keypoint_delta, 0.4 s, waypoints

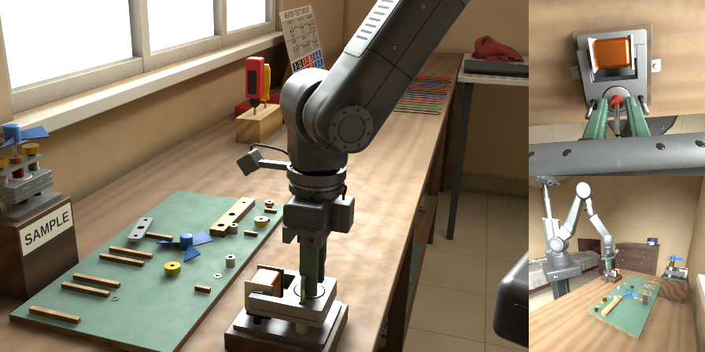R 62 375 636, 0 100 0, 34 0 94, 23. Base. Camera 466, 0 35 94, 100 0 0

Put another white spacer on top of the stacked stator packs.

R494428511497501500500501499 B500500500
